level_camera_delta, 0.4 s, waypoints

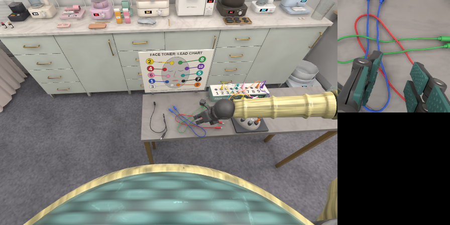R 179 722 500, -22 88 42, 90 1 44, 44. Base. Camera 808, 0 80 60, 100 0 0

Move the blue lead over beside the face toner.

R521529479495501497500 B500500500
